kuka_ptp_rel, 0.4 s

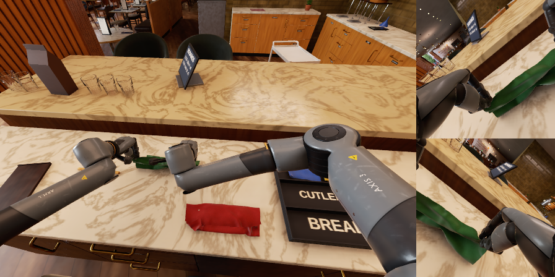R joints 79 19 -98 97 30 -77 111, 533 133 98, 13 0 -99, 99 2 13, 0, tips 16 39 124, 24 51 125, 6 51 125, -13 48 121. L joints -7 69 -19 121 25 -46 51, 528 351 100, 14 0 -99, -99 -1 -14, 0, tips 15 -43 124, 24 -49 124, 6 -49 125, -13 -48 121. Torso joints 808. Base. Head 6 46. Camera 130 8 644, 69 7 -72, 10 -100 0

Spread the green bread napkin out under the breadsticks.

R: PTP_REL {A1 -1.60, A2 -0.93, A3 -3.15, A4 4.73, A5 -6.71, A6 -5.73, A7 6.04}
R: GRIP(0.1)
L: PTP_REL {A1 -12.31, A2 -3.69, A3 5.41, A4 3.83, A5 -11.32, A6 5.49, A7 2.85}
